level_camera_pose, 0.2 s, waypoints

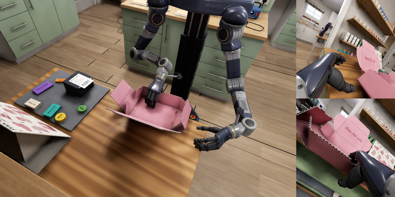R 66 750 658, -17 89 -42, -33 -46 -83, 58, tips 15 11 125, 21 83 125, 4 84 125, -12 84 122, -27 86 109. L 252 683 421, -92 29 27, 35 31 88, 84, tips 15 3 124, 21 -96 125, 4 -97 125, -13 -97 121, -28 -96 107. Base. Camera 1609, 3 73 68, 100 -4 0
R516687414483589458467454417058t500500500i500500500m500500500r500500500l500500500 L563671355408529527535531588084t500500500i500500500m500500500r500500500l500500500 B500500500

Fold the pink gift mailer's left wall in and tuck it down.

R516690414484591461466458416056i500501500m501497502 L557673355409532524536539585084t500499500m500501500l500498500
